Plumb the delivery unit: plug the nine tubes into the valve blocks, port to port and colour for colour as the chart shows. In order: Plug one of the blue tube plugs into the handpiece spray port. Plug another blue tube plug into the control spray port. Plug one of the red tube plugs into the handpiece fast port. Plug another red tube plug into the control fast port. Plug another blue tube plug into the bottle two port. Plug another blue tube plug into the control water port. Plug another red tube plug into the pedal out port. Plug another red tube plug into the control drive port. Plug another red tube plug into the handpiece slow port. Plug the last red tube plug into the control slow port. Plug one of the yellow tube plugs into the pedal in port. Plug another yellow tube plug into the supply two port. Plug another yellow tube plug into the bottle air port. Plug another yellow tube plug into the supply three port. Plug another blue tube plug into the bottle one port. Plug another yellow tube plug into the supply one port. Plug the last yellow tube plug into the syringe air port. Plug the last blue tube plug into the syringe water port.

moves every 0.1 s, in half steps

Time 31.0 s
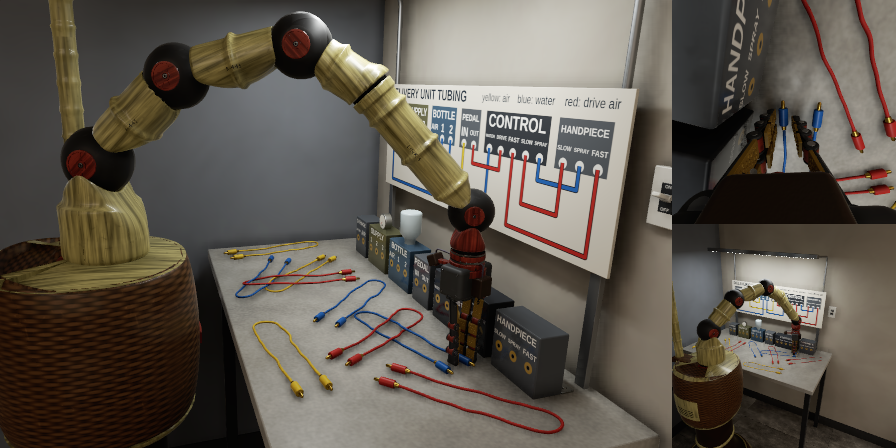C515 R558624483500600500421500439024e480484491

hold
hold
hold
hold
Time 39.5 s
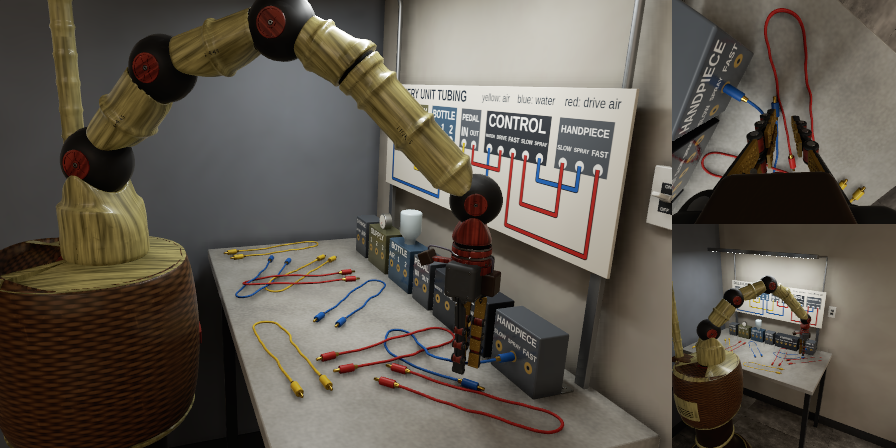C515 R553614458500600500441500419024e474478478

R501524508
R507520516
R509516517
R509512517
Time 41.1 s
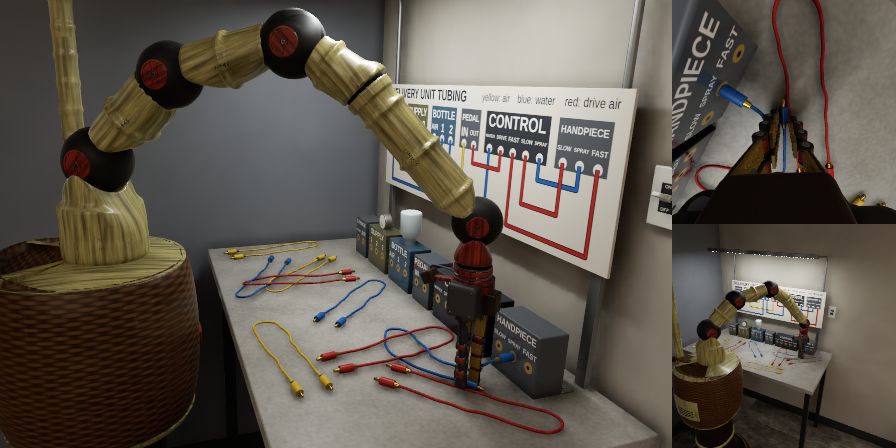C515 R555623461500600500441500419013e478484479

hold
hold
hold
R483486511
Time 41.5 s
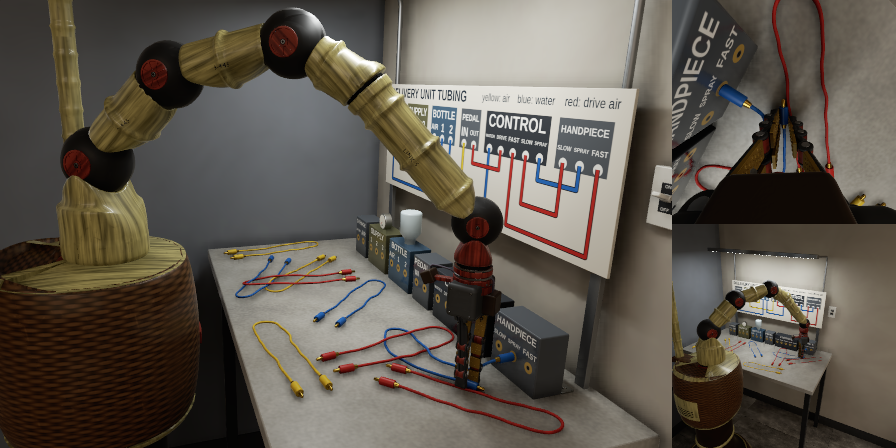C515 R555623461500600500441500419013e478484479

R467474522
R456458533
R452446535500496500500
R470430532500478502500
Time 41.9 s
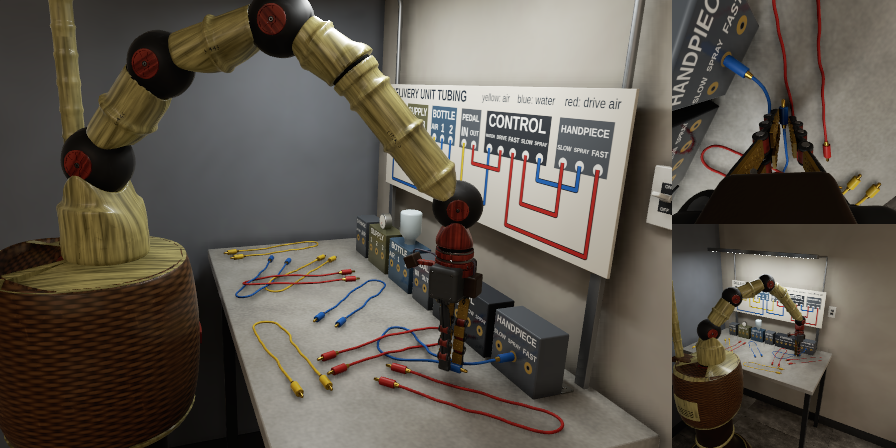C515 R548616467501600499442500418013e471474482

R490420527500456502500
R504434536500438502500
R507460548500426500500
R510482557500422500500
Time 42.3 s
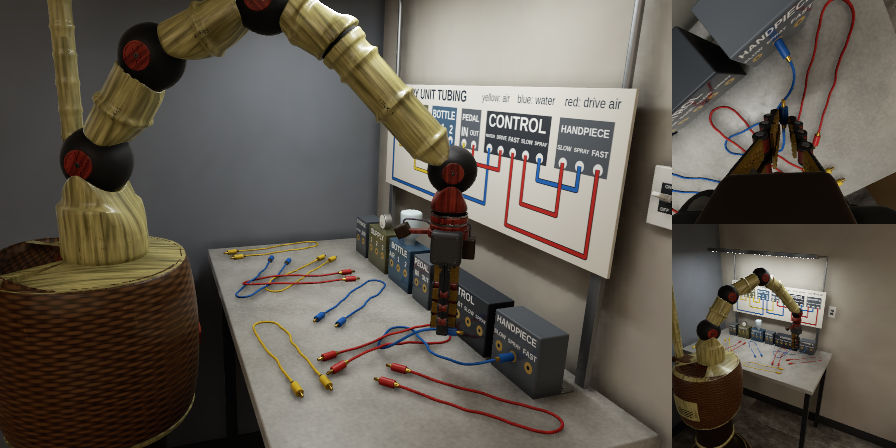C515 R547604474501600500480500402013e467467487

R514496557500424500500
R524514551500434500500
R531530538500448498500
R530536524502470498500
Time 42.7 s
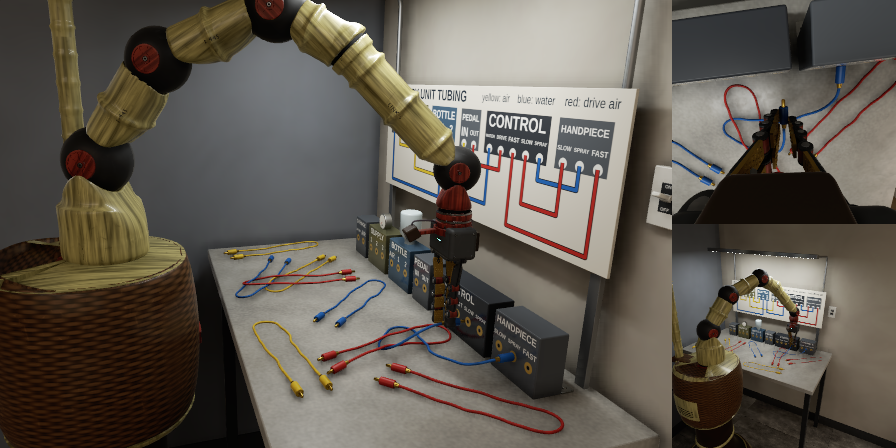C515 R552607485501600500528500404013e470470492

R525532512
R521522507
R517512507
R508504505
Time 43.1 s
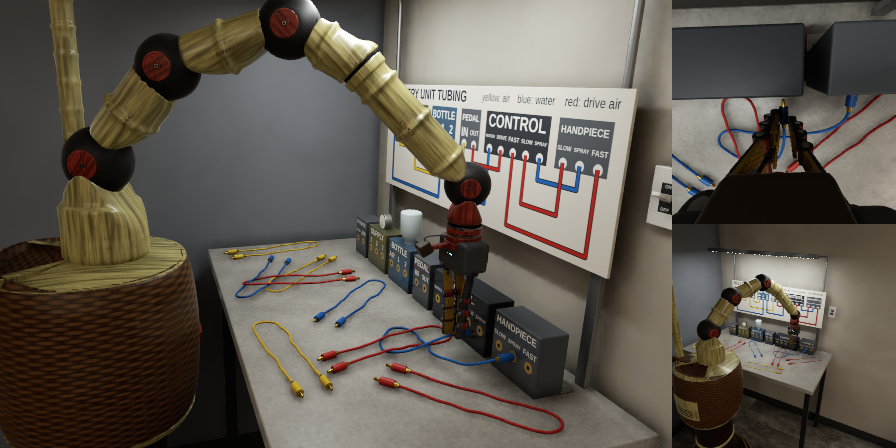C515 R557613487501600501533501406013e475476493

hold
hold
hold
hold
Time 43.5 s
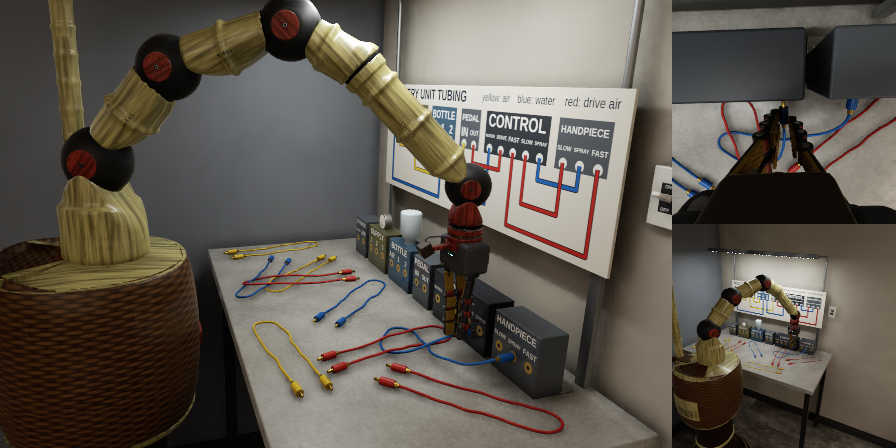C515 R558613487501600501533500405013e475477493

hold
hold
R504494504498500500500
R508492503498500502500
R512492505498500502500
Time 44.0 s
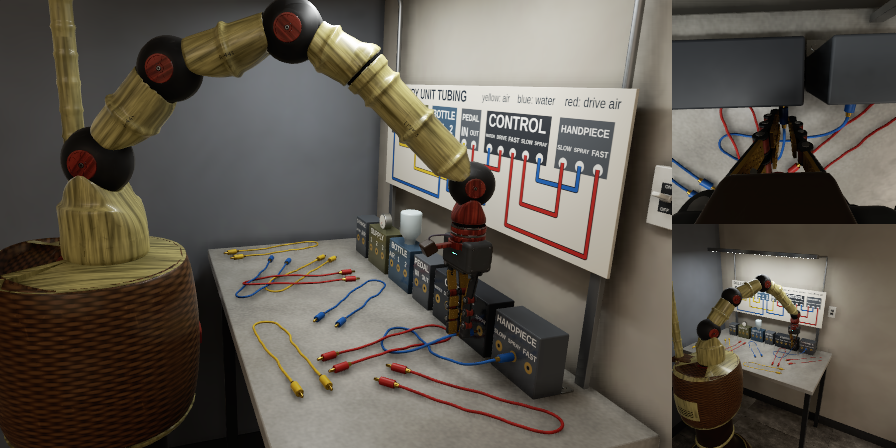C515 R559613487500600500533500405013e476478493

R515492507
R515494507
R517494507
R521494509
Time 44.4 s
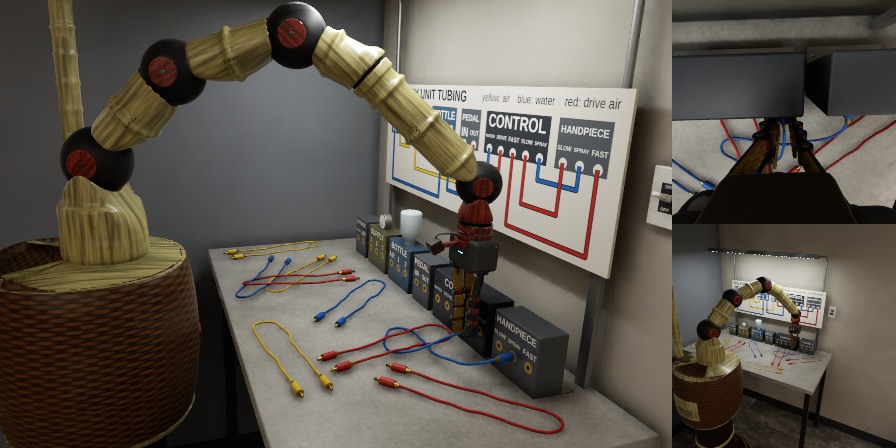C515 R562613488499600499533500405013e478480494

R525494510
R523496508
hold
R504496502
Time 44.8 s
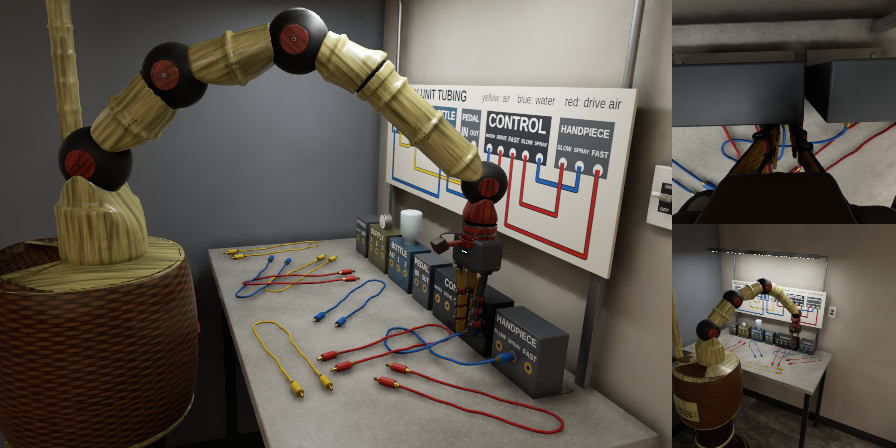C515 R563613489498600499533500406013e480482495

R496496500
R494496498
hold
hold
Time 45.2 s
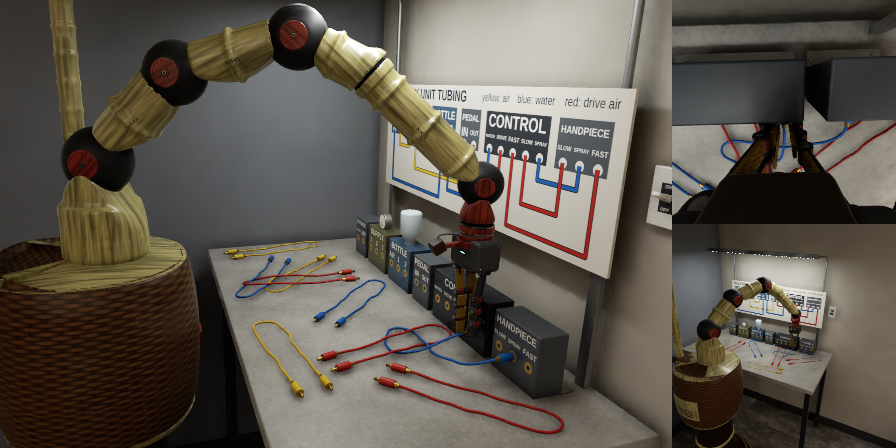C515 R563613489500600500533500406013e478480494

hold
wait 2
R496494500500500500511
hold
hold
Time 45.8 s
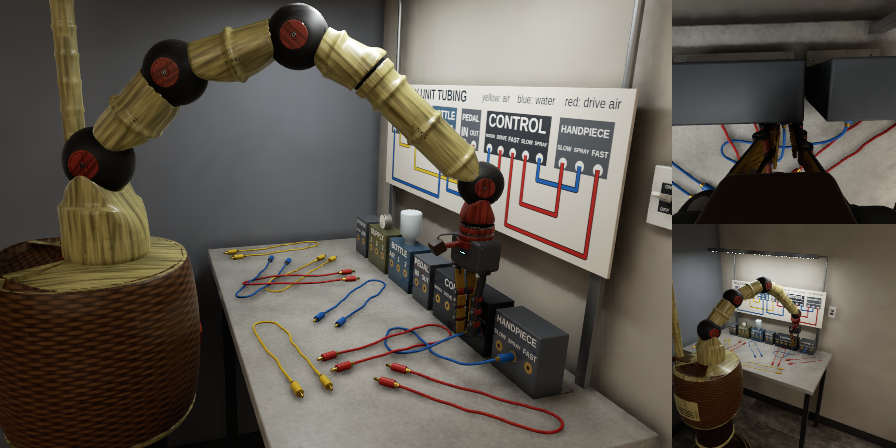C515 R563613489500600500533500406014e478480494

hold
hold
R498498502
R496486502
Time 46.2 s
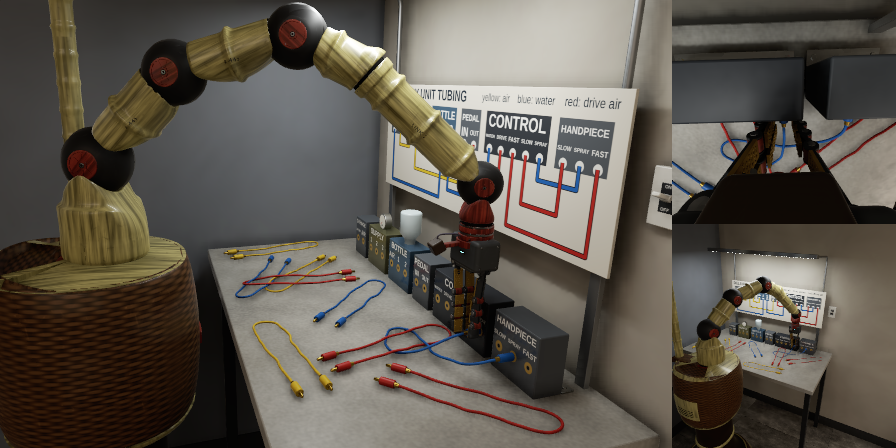C515 R563613489500600500533500406024e478480494

R492466499
R476446494500502498500
R453440487500508498500
R435452482500526500500
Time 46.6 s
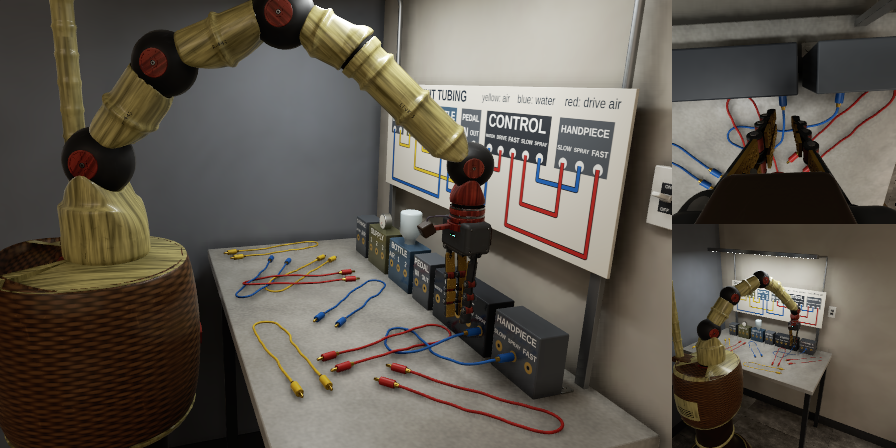C515 R557603486501600500528499404024e472472493

R431472483500554502500
R435490484500572502500
R443496484500578502500
R445496486500580502500
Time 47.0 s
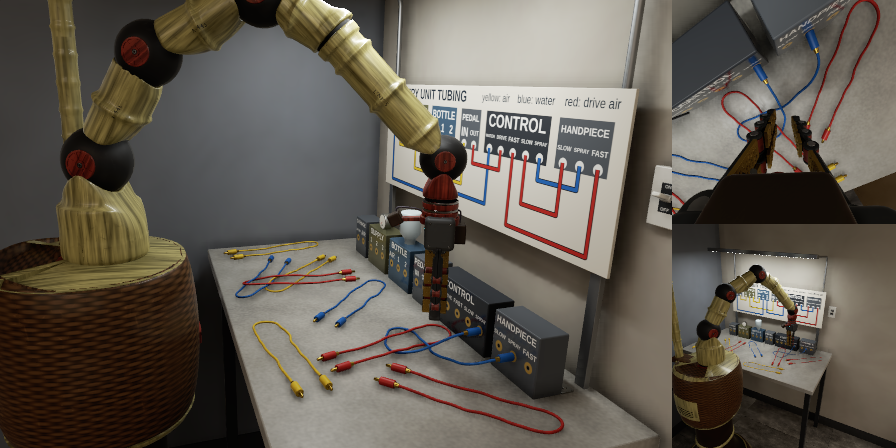C515 R543601483500600499477500403024e464463492

R449494487500580500500
R451496489500578500500
R453496489500578500500
R455496489500580500500
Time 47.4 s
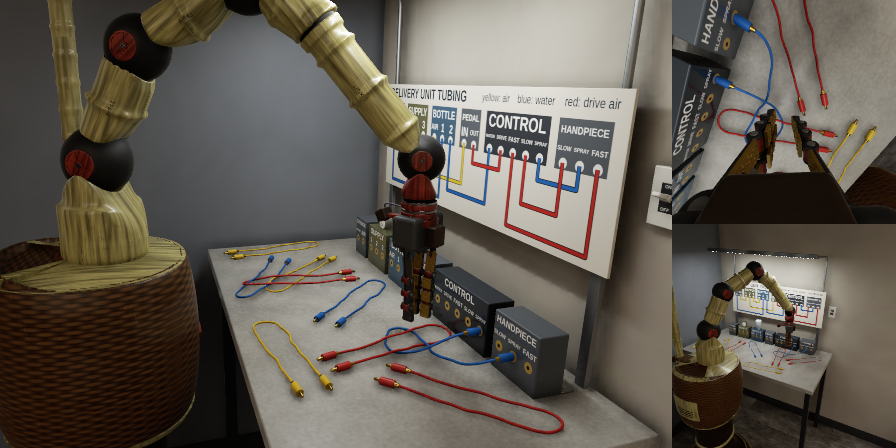C515 R534601480501600499427500432024e458459491

R457498489500580500500
R455500489502580502500
R457498491502578500500
R457498491500578500500
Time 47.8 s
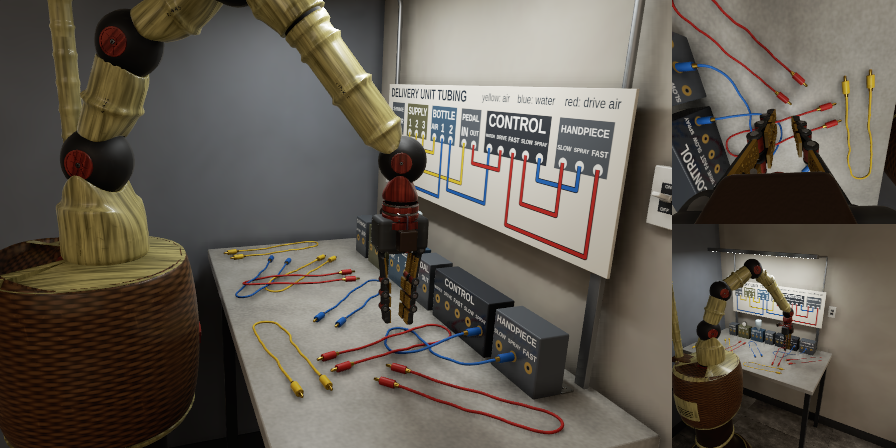C515 R525601478501600500401500484024e453456489

R455500489500580500500
R455502489500580500500
R455500489500580500500
R451502489500578500500
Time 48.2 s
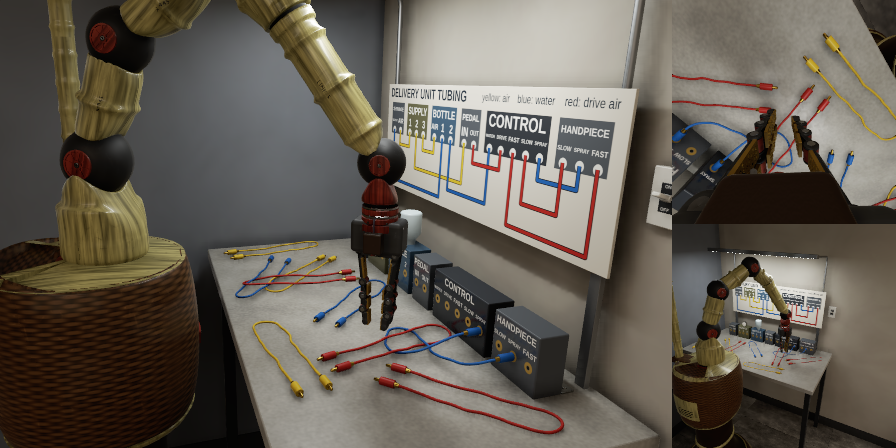C515 R516602475500600499409501542024e449453488

R451504487500578500500
R447506488500578500500
R443506486500578500500
R441508486500566500500
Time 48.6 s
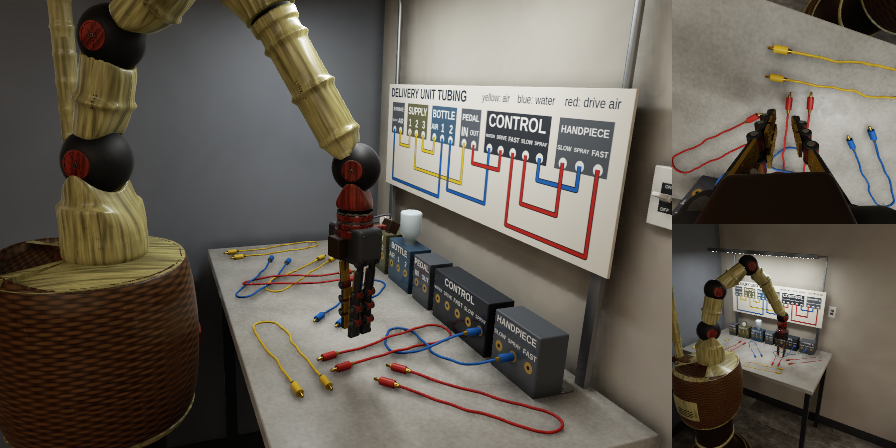C515 R505604472500600499446501584024e444451487

R447506486500550500500
R461504491500530500500
R480502497500514500500
R494498500
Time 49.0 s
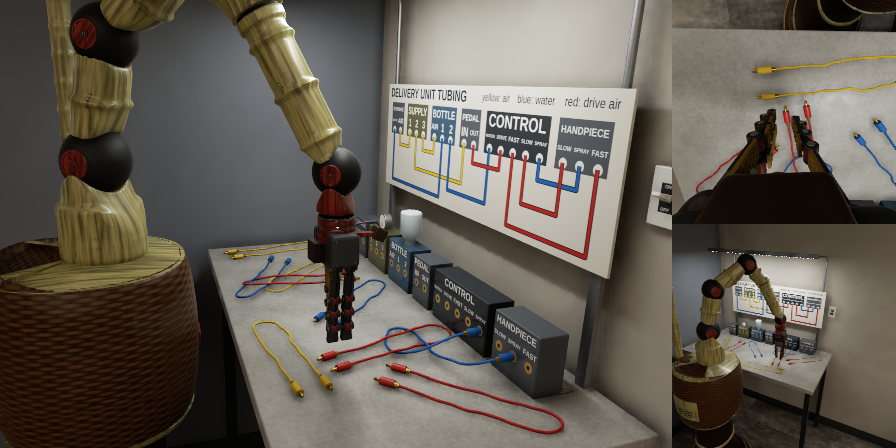C515 R498605470501600500463500593024e440449485

hold
hold
hold
R507512508500496500500
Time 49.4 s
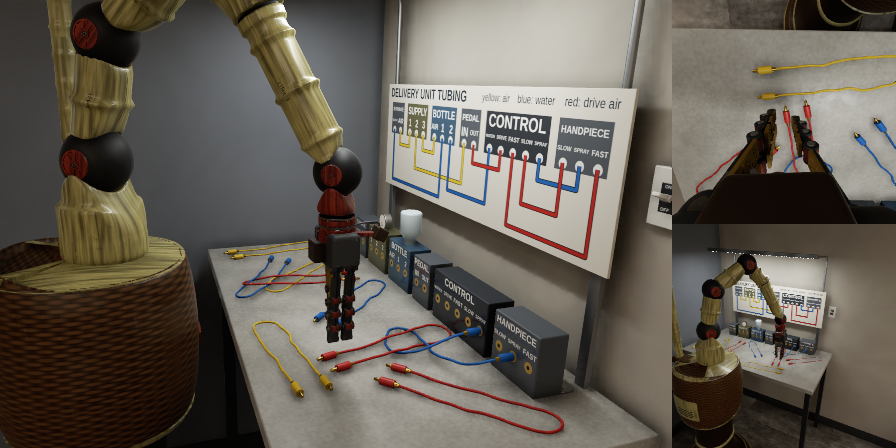C515 R499605470500600500463501593024e441449485

R515532513500490502500
R523552518500484502500
R527560518500480500500
R517558515500486500500
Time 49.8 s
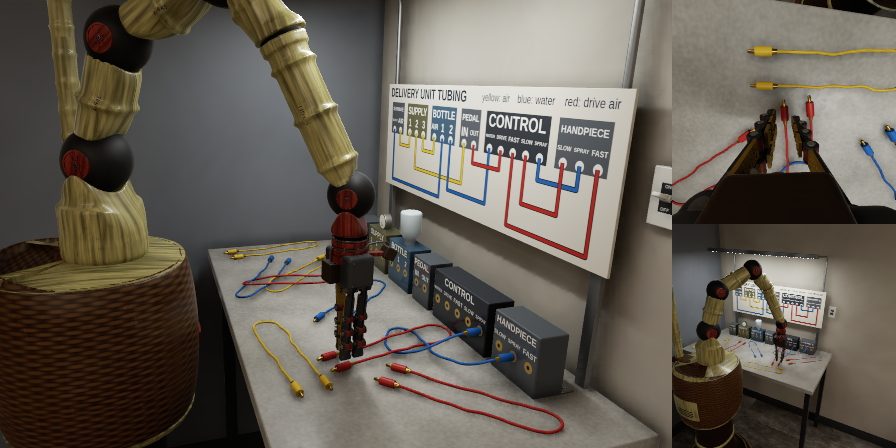C515 R504617473499600500452500588024e450457485

R507548508500494498500
R500532502
R496522502
R498510500
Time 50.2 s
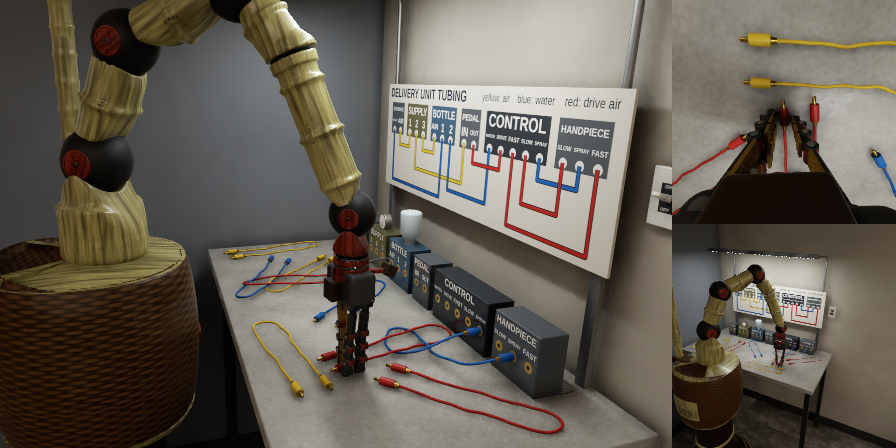C515 R504624474499600500451500587024e455462485

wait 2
R498500500500500500490
R498500502500500500490
R498500502500500500490
hold
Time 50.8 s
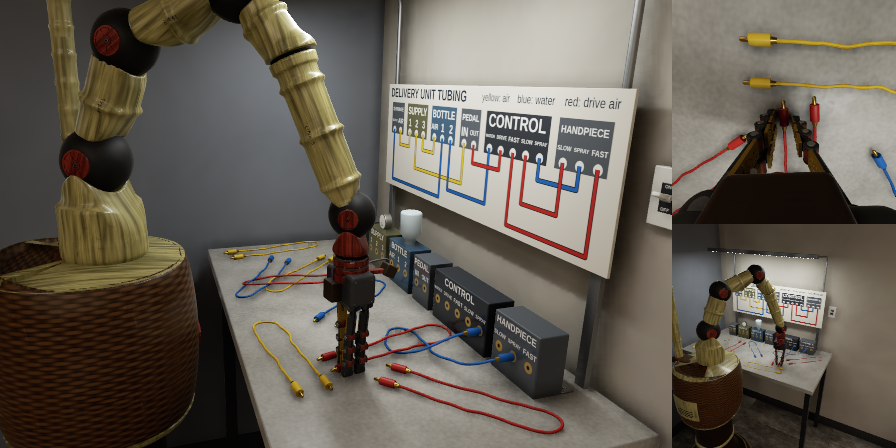C515 R504624474500600500451500587023e456463485

hold
R496500500500500500491
R496498500500500500493
R496498500500500500493
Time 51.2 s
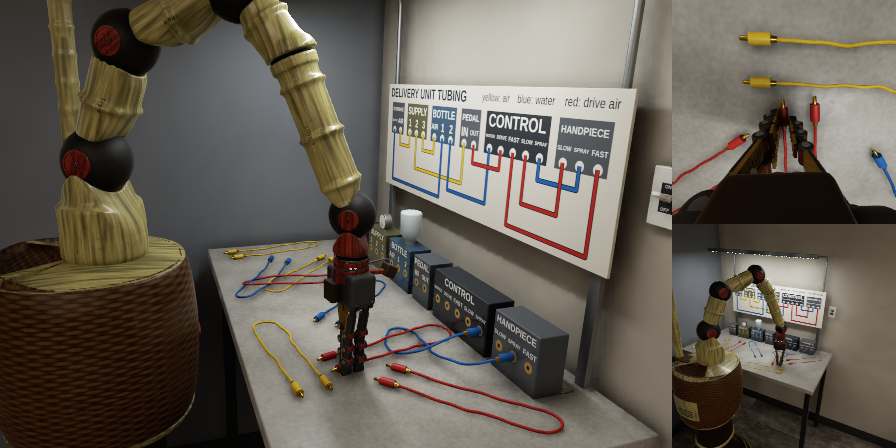C515 R505624474500600500451500587013e456463485

R496498500500500500493
hold
hold
hold
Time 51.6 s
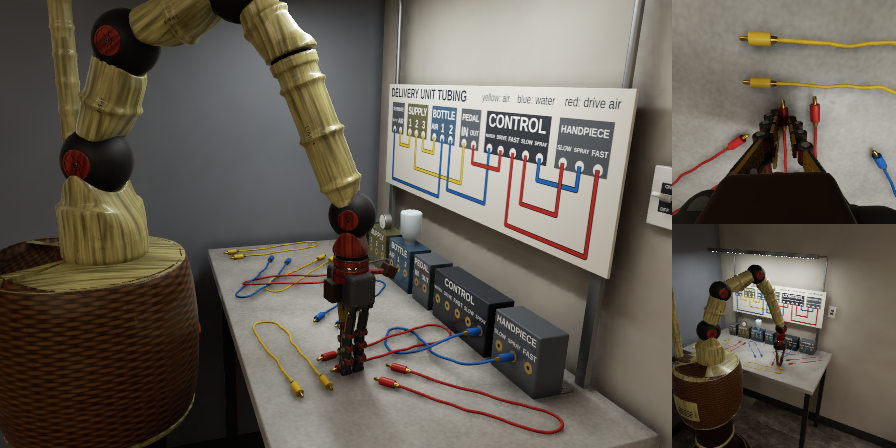C515 R505624474500600500451500587012e456463484

hold
hold
R498478502
R498454502500496500500
R500424500498478500500
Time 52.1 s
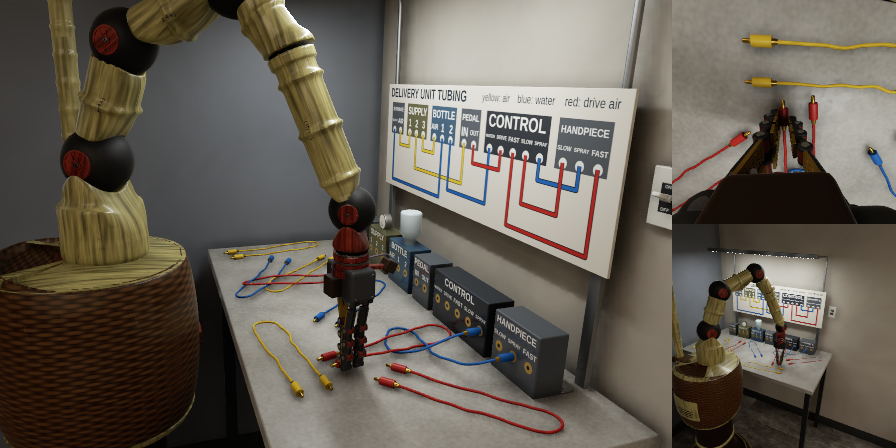C515 R505620474500600500450500587012e453460485

R502410500498456502500
R520414493500438502500
R537432483500428502500
R552456474500422502500
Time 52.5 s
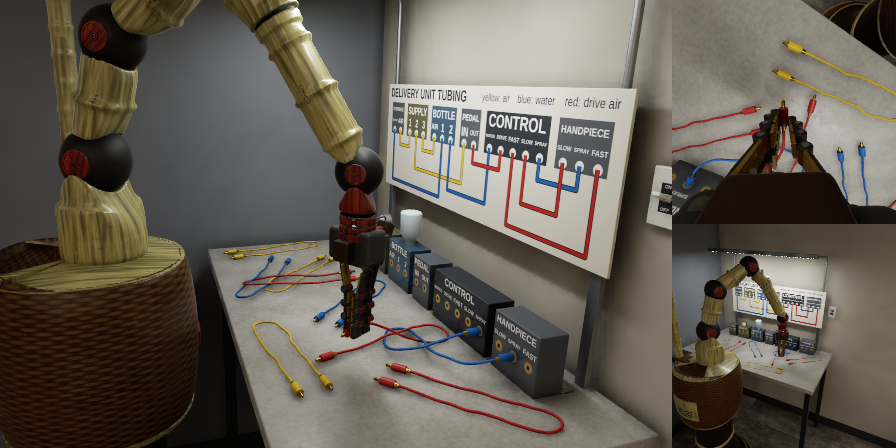C515 R508604472499600499420500559012e446452487

R556476472500422502500
R556490472500422500500
R554492474498422498500
R551492476498422498500
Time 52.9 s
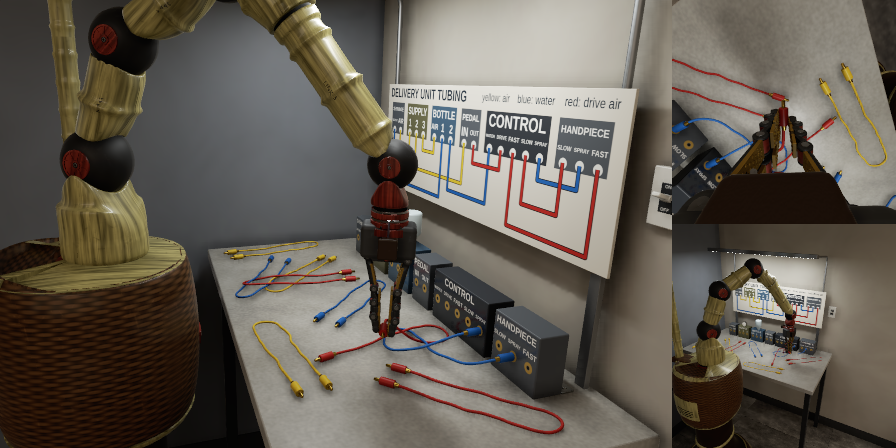C515 R521601466499600499400499506012e451455484

R549492477498422498500
R551494476500422498500
R551494476500420500500
R551494476498420498500
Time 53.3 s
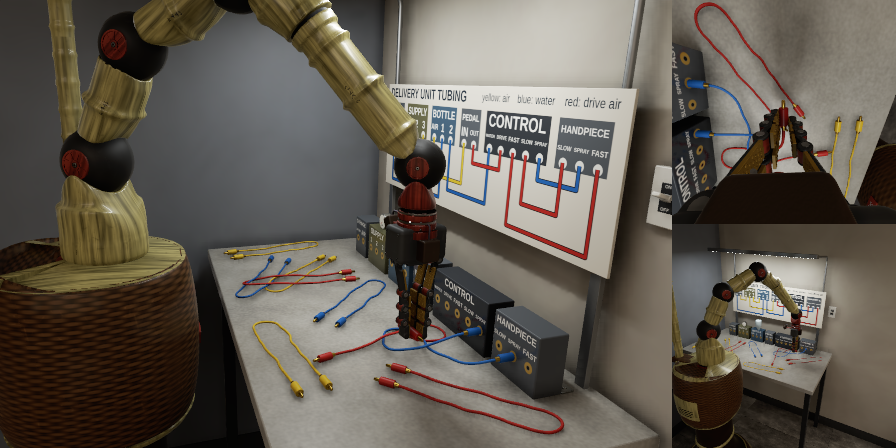C515 R532601461500600499413499450012e457460481

R550494474498422498500
R550494474498422498500
R554492474500422498500
R556492474500422498500
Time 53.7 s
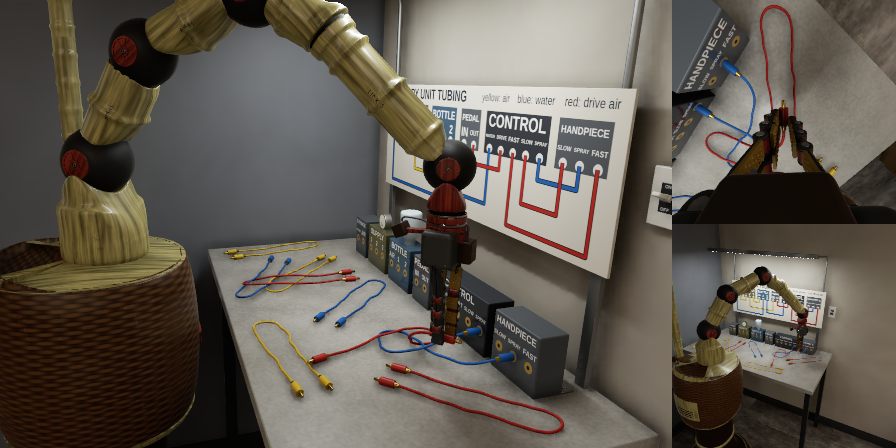C515 R544600456501600498455499411012e463465478

R558496474500422498500
R566504475500422496500
R569516477500424498500
R561534488500436498500
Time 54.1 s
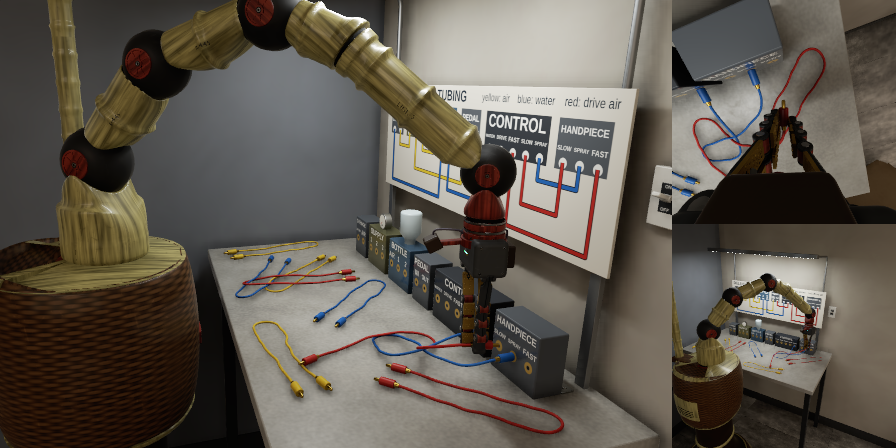C515 R558602450502600500510500401012e471475475

R548546499500452498500
R535546508498474496500
R525534508498490496500
R517522509
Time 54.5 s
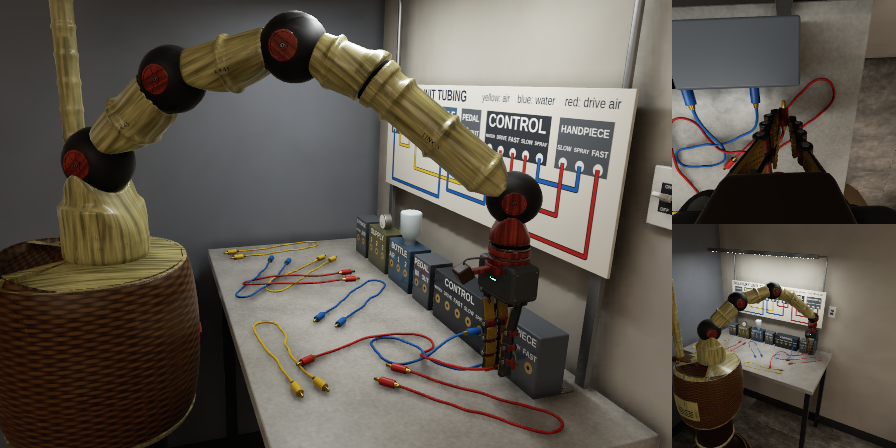C515 R567612450502600501533500405012e479486474

R513514507
R508506505
hold
hold
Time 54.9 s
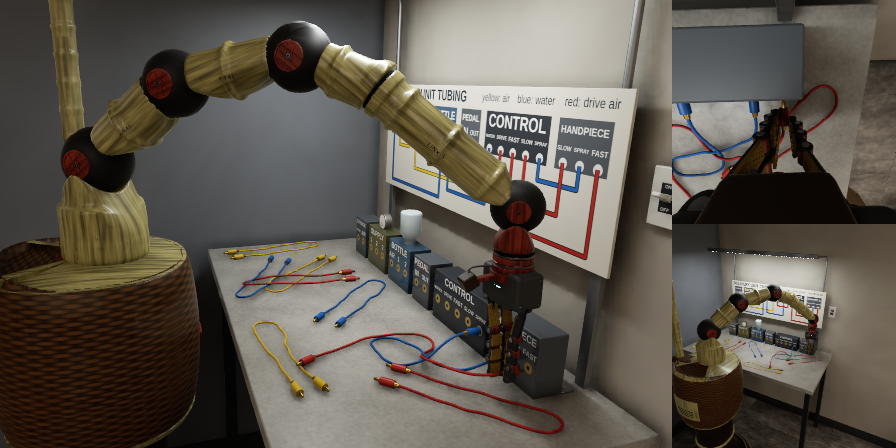C515 R570615451503600501533500406012e480489474

hold
hold
hold
R502492504502500498500
